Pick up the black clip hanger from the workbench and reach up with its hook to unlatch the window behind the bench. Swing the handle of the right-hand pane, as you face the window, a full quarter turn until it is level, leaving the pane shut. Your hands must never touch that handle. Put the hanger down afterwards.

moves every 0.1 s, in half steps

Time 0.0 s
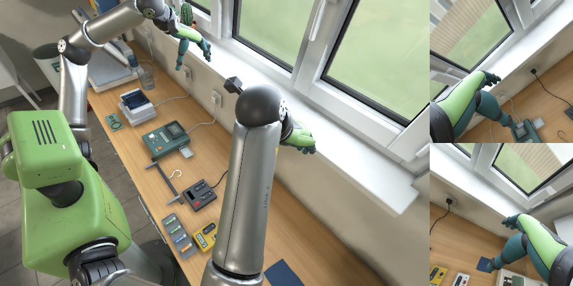C551 R537603328500600501587499549096t515488623i521606624m504606625r487607622l472604602e498604248 L482604426500600499413500451096t515512623i521394624m504394625r487393622l472396602e385593428

hold
hold
Li501500500r500511501l500502501
Li502500500m501500500r500542494l502524507
Li502500500m502500500r502563467l506554496
Lr503550448l507561468
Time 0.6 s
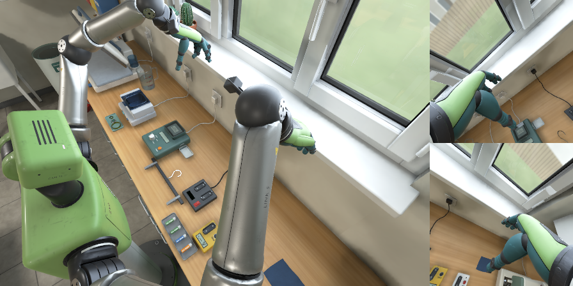C551 R537603328500600501587499549096t515488623i521606624m504606625r487607622l472604602e498604248 L482604426500600499413500451096t515512623i523395624m505394625r488438613l474424609e385593428

Ll505538455
Ll501511465
Ll500500486
Lr500500498l501500496
Lr500499496l501499497
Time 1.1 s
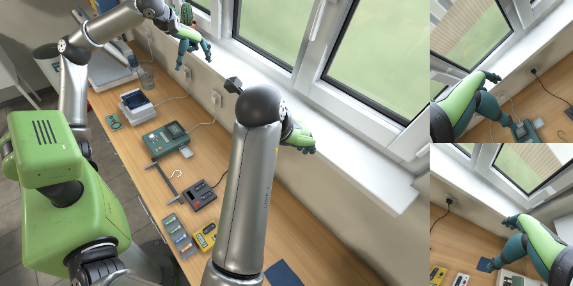C551 R537603328500600501587499549096t515488623i521606624m504606625r487607622l472604602e498604248 L482604426500600499413500451096t515512623i523394624m506394625r490460570l479462562e385593428

Ri501500500r500489501l500498501 Ll500499497
Ri502500500m501500500r500458494l502476507 Lr500500498
Ri502500500m502500500r502437467l506446496 Lr500500499
Rm502500500r503450448l507439468
Rl505462455
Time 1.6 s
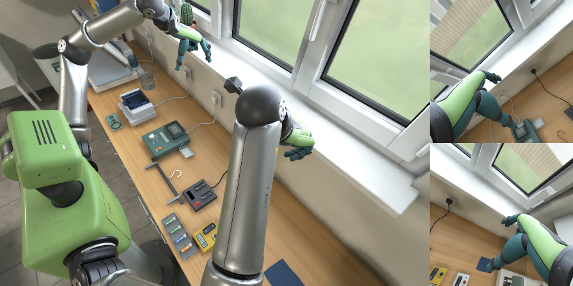C551 R537603328500600501587499549096t515488623i523605624m506606625r489543590l477549597e498604248 L482604426500600499413500451096t515512623i523394624m506394625r490460566l479461560e385593428

Rl501489465
Rl500500486
Ri500498501r500501495l500501494 Li500502501
R500502500504502500500t500506501i500491501m500494500 L498512494t500494501i500509501m500506500
R499506503511506500500t500511501i500486501m500488500 L494532485t500489501i500514501m500512500
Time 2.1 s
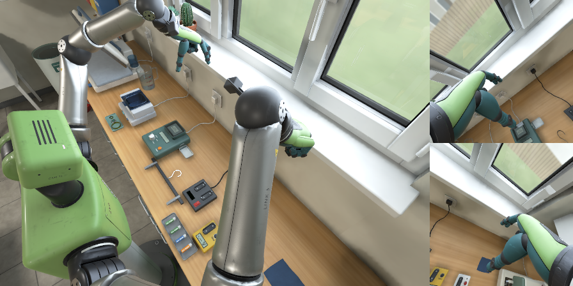C551 R537603328500600502588499548096t515489623i523602625m506605625r490540567l478538560e498604247 L482605426500600499413500451096t515511623i523398625m506395625r490460566l479461560e385593429

R500512504517510499500t500512501i501488500m500488500 L487556473501498502500t500488501i501512500m500512500
R500516506525512498500t500513500i501490500m500488500 L482578462503498503500t500487500i501510500m500512500e474512515
R500518506530514499500t500512500i500489500m500488500 L481592454503498503500t500488500i500511500m500512500e473512513
R499518507532516500500t500513500i500489500m500488500 L479594450503498501500t500487500i500511500m500512500e479514513
R499520509532518500500t500512500i500491500m500488500 L478596453501498502500t500487500i500511500m500512500e487518516
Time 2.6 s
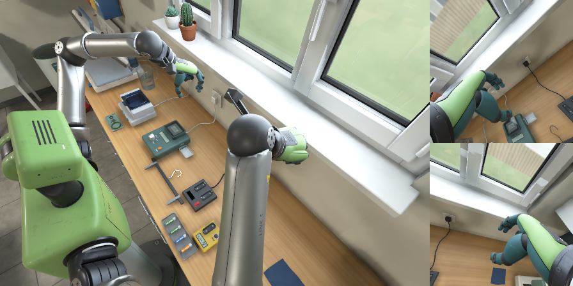C551 R537608331503596528593487533055t515511624i524580626m506583625r490540566l479539560e499610239 L476628414499600502414500449055t515489624i524420626m506418625r490460566l479461560e379597433

R499520509532518500500t500506500i500498500m500498500r500500499l500501499 L478596453502498504500t500489500i500510500m501512500e501528523
R499520507532516498500t501518497i499492499m500492498r500500497l501501498 L479594455503498503500t500491500i500506500m501505500
R499522509532516498500t500501500i500498500m500497500r499500500l501500500 L478596453t500498500i500504500m500505500
R499522509532516498500t500507499i500494499m500493499r499500500l501500500 L478592453501498502500t500498500
R499520509530516500500t499493501i500502500m500501501r500500501l500500501 L479594455502496504500t500498499i500503499m500503499r500500499e523498497
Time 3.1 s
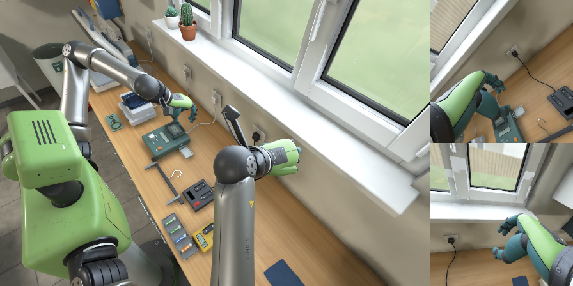C551 R537612334511585551596479515038t515522624i524574625m506575625r490540565l479539559e500618230 L471651403497600504415500448036t515480624i524428626m506427625r490460566l479461560e380602437

R499522507532516500500i500502500 L478596453503496503500t501489498i499506499m500506499r500500497l500499498e531494492
R499522507532516498500t500495501 L478594453503498503500t500498500i500501500m500501500r499500500l500499500e540496492
R497522510530516499500 L479594455502498504500t500494499i500502499m500503499r500500499l500500499e550496490
R500522511530518500500 L479596455502498504500t499505501i500496500m500497500r500500501l500500501e560496484
R499522509532516500500 L479592455503498501500m500498501r500500501
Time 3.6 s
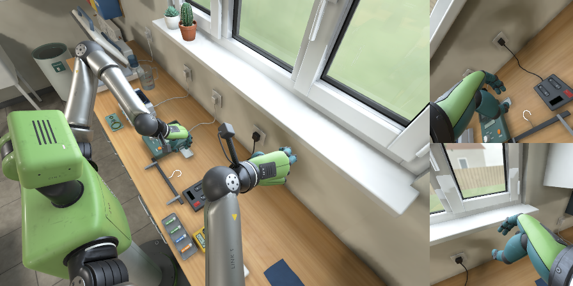C551 R537618338522564573597477491044t515517625i524576625m506576625r490540566l479539559e500625225 L465680389495600507416500445029t515475624i523430625m506430624r490460565l478461559e393601434

R497522510532516498500 L477592455503496501500i500497501l501500501
R498522512532516498500 L477594455503496503500
R498524512532516500500 L479594455503498503500e604518459
R497524510532516500500e509510507 L480592456503498503500e607526454
R498522512532518500500 L478592457503498503500e609542451
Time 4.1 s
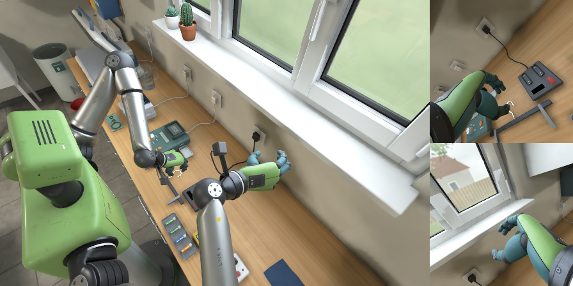C551 R537623341535540585594481470044t515517625i524576625m506576625r490540566l479539559e502630225 L460705377492599510418500443034t515478624i523429625m506429626r490460566l479461560e419605424

R497522514532518498500 L477586466503498501500e597552458
R497522514530516499500 L477578477503498501500e579564472
R498522512530516500500 L476568488e558582498
R497522514532516500500e529534540 L475564497502498504500e538586514
R497522514532516498500e533546545 L476558505e524586522
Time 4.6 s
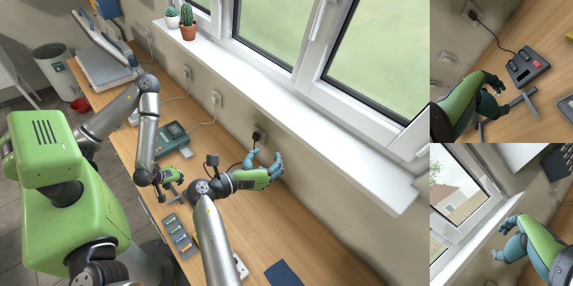C551 R537628345548514586588492452044t515517625i524576625m506576625r490540566l479539559e508634233 L453725372490599512419499441034t515478624i523429625m506429626r490460566l479461560e438624420

R498522512530516499500e531552550 L476554505e516576517
R498516512523512499500e526552543 L478542505e511558511
R499510509515508500500e517546532 L486528503e504540509
R501506502508506499500e510530520 L494516502e501526508
R500502500504502498500 Le500512504
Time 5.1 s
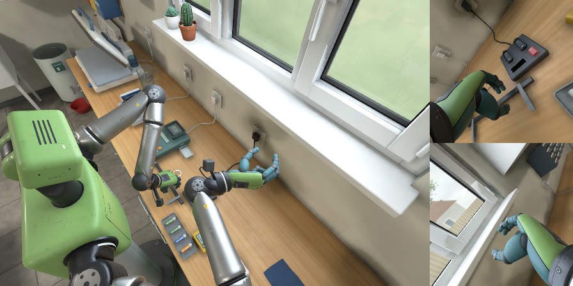C551 R537631346556501583583500444044t515517625i524576625m506576625r490540566l479539559e513646243 L450733373490599512419499441034t515478624i523429625m506429626r490460566l479461560e441638423

R500500500
hold
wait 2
L498500501
L500504504
L499506507
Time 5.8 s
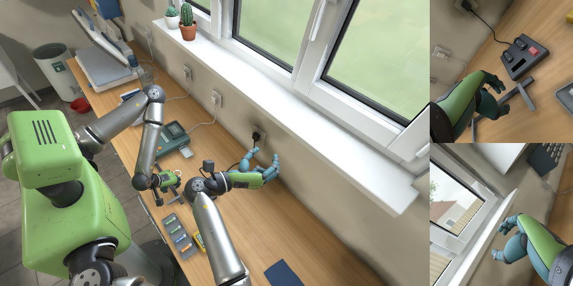C551 R537631346556500583583500444044t515517625i524576625m506576625r490540566l479539559e513647243 L449733374490599512419499441034t515478624i523429625m506429626r490460566l479461560e441639424

L499508509e492512512
L499508507e487520521
L499508507497498499500e485524521
L499506509e485520521
L499508509499500498500
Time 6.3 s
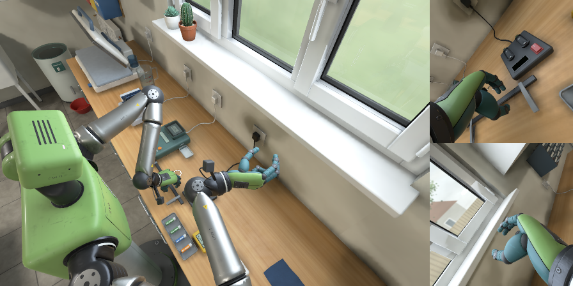C551 R537631346556500583583500444044t515517625i524576625m506576625r490540566l479539559e513647243 L449735376491599511420499440034t515478624i523429625m506429626r490460566l479461560e437643429

L499508509499500498500
L499508507497500499500e487512516
L499506507497500499500e482520520
L499508507498500496500e483524518
L496510506e486524514
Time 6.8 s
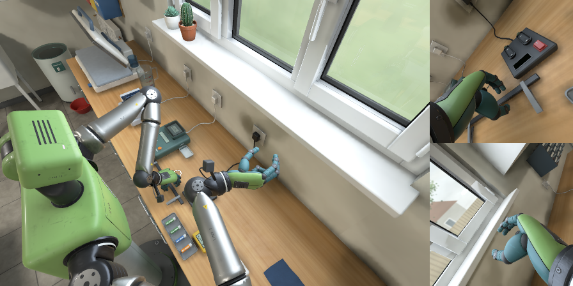C551 R537631346556500583583500444044t515517625i524576625m506576625r490540566l479539559e513647243 L449738378492599509420500440034t515478624i523429625m506429626r490460566l479461560e433647433

L496510502499502498500e491518510
L498510501
L500510500
L500508500
L500508500
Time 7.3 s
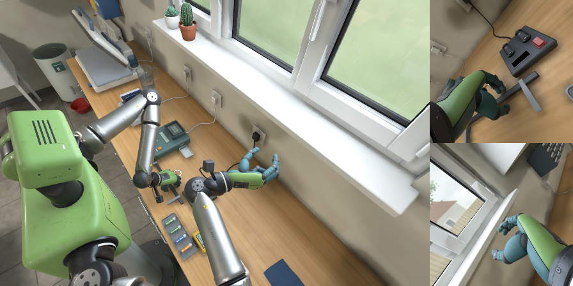C551 R537631346556500583583500444044t515517625i524576625m506576625r490540566l479539559e513647243 L449740379493599509419500441034t515478624i523429625m506429626r490460566l479461560e433651434

L500510500e494520507
L500500500e500500500
hold
hold
hold
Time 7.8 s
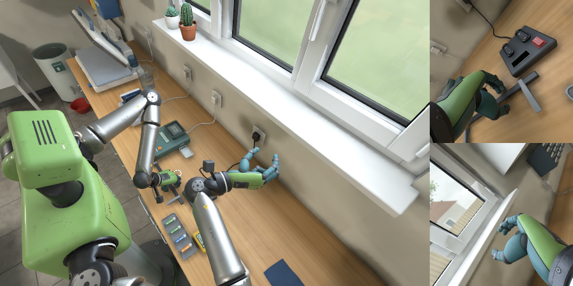C551 R537631346556500583583500444044t515517625i524576625m506576625r490540566l479539559e513647243 L449740379494599509419500441034t515478624i523429625m506429626r490460566l479461560e433651434

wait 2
Lt500497500i500503500m500503500
Lt500495500i500505500m500506500
Lt500495500i500505500
Lt500495500i500505500m500506500
Lt500496500i500505500m500506500
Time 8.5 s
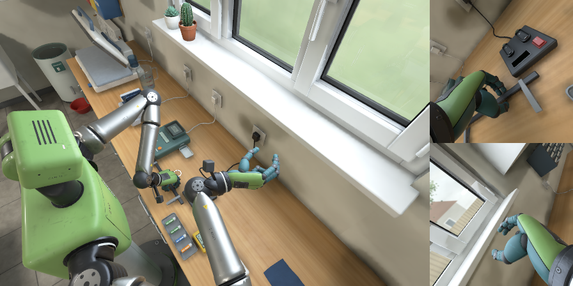C551 R537631346556500583583500444044t515517625i524576625m506576625r490540566l479539559e513647243 L449740379494599509419500441021t515472624i524434626m506436626r490460566l479461560e433651434

Lt500496500i500506500m500506500
Lt500496500i500506500m500506500
Lt500496500i500506500m500505499
Lt500499500i500501500m500502499
Lt501490497i499504498m500506497r500500499l500500499
Lt502481493i499508497m499510495r500500497l500500497
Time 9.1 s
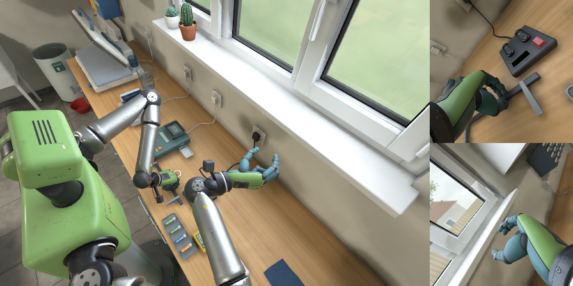C551 R537631346556500583583500444044t515517625i524576625m506576625r490540566l479539559e513647243 L449740379493599509419500441012t515468624i523441625m507441626r490460566l479461559e433651434

L500500500t503475490i498511496m499513493
Lt503477491r500500497l501500497
Lt503476491i498511496m499514494r500500497l501499498
Ll501499498
Lr500500497l500500498
hold
Lm499514493r500499497l500500498
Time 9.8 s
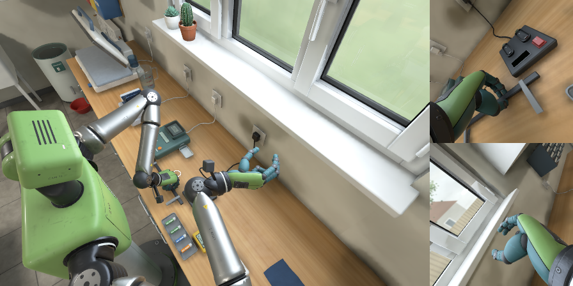C551 R537631346556500583583500444044t515517625i524576625m506576625r490540566l479539559e513647243 L449740379493599509419500441010t515467624i523441625m506441626r490460559l479460554e433651434

hold
hold
L504486494t502476490r500499498l500499498
L511472485
L520454475
L524442469r499499499l500499500
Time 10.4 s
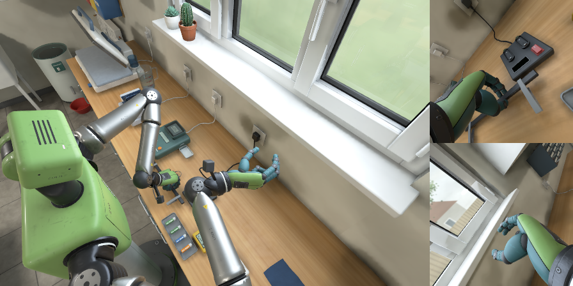C551 R537631346556500583583500444044t515517625i524576625m506576625r490540566l479539559e513647243 L451735376493599509419500441010t515466624i523441625m506441626r490458556l478459551e434648432

L525436466e520456475
L525438466e517454473
L528434469499498498500e509456481
L529430475496498495500e494456492
L533426486490498491500e476454510
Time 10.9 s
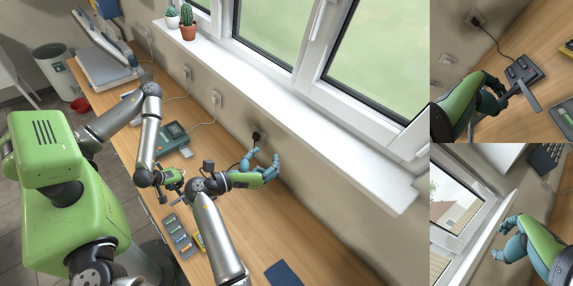C551 R537631346556500583583500444044t515517625i524576625m506576625r490540566l479539559e514647243 L458717367495600508420501441010t515466624i523441625m506441626r489458556l478458551e437636427

L538422497487496488500e458456524
L541416509482496483500e440462538
L542412517480496478500e425470548
L544408523477494475500e417480549
L547408524474494474500e419488546
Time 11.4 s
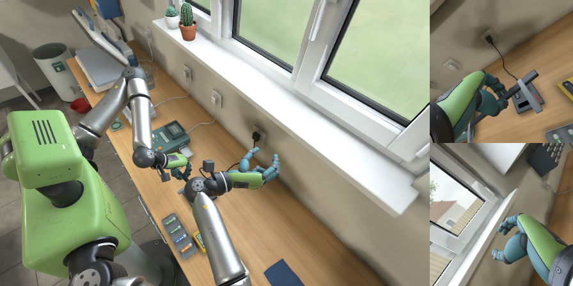C551 R537631346556500583583500444044t515517625i524576625m506576625r490540566l479539559e513647243 L468696369510599494422503438010t515466624i523441625m506441626r489458556l478458551e420627437

L547408524474494474500e424494540
L545408525476494473500e431498533
L545410525477494475500e442502526
L545410525477494475500e450504521
L547410526474494474500e457506518
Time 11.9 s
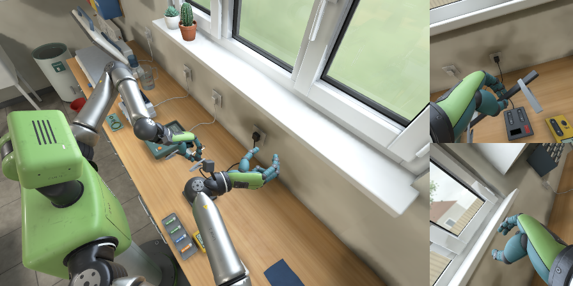C551 R537631346556500583583500444044t515517625i524576625m506576625r490540566l479539559e513647243 L482668376536589471427507432010t515466624i523441625m506441626r489458556l478458551e403626446

L547408526474494474500e464506513
L547410524477494475500e475504508
R498500501 L547410524477494475500e483504507
R491502510e507512517 L547410524474492474500e489506505
R479506522e513524538 L545412525474492474500e494504502
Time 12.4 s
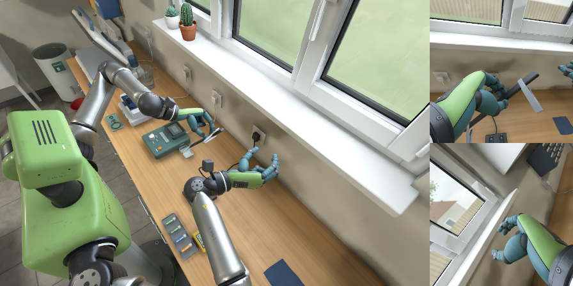C551 R536631347556500583583500444044t515517625i524576625m506576625r490540566l479539559e514648244 L496643382557569455433506426010t515466624i523441625m506441626r489458556l478458551e396628448

R464512539e518536564 L547412524476494473500e500502500
R451514550e519544587 L547410524476494473500e506502500
R446514557e515550600 L547412524476494473500t501477491r500499500e514500497
R446514557e508552603 L546412522477494475500e517498495
R446516557e501546601 L548410521476494473500e523498493
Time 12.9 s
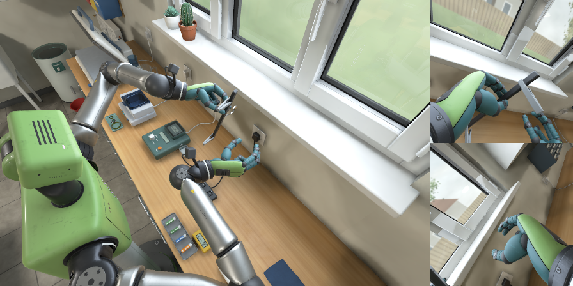C551 R524634360556501583583500444044t515517625i524576625m506576625r490540566l479539559e518659266 L509618388573542446439504421010t515466624i523441625m506441626r490457556l478458551e398628447

R446516557e495526593 L548410521476492473500e527498491
R448514552e492506581 L545416520477494475500e530498490
R453512548e489510574 L540424518478494479500e530498488
R462508539501498497500e480560567 L530444516482494483500e524498490
R479506522500498500500e469604556 L521464509489496489500e517498493
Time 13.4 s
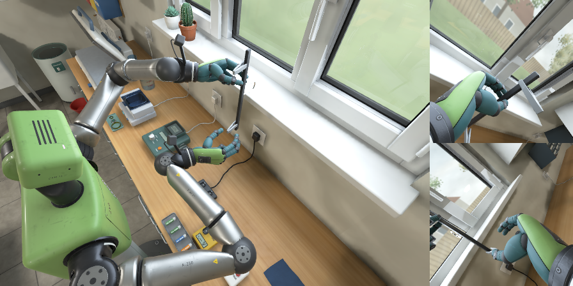C551 R511638373555500583583499445044t515517625i524576625m506576625r490540566l479539559e515667289 L520596394582515444444500417010t515466624i523441625m506441626r490457556l478458551e406627444

Re474582532 L510480503495498493500
R502500499500502500500 L502494499
hold
R500500500
Rt500504500i500498500m500497500
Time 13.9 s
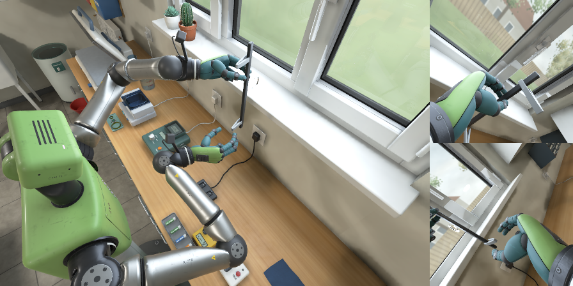C551 R510638374556501583583500444044t515517625i524576625m506576625r490540566l479539559e511678293 L522593394583511445444500417010t515466624i523441625m506441626r490457556l478458551e407626444

R507500506502502499500t500505499m500498499e496510506
R515502515502504499500t501515497i500494499m500493498r500500498l500500498e490516513
R524502527500508500500t500501500i501500500m501500500r500500501l500499500e488518522
R531500533500510500500t500508499i500496500m500496500r500500499l500500499
R529500534500508500500t499494501i500500501m500501501r500500501l500500501
